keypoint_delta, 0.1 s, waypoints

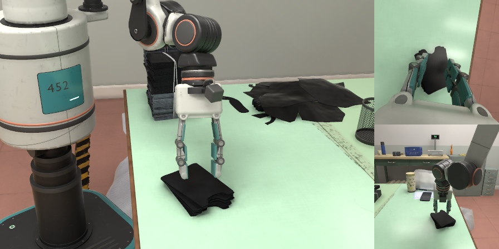R 31 444 699, 4 92 -38, -100 0 -10, 50. Camera 516, 1 45 89, 100 -2 0

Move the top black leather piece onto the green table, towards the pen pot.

R498504498
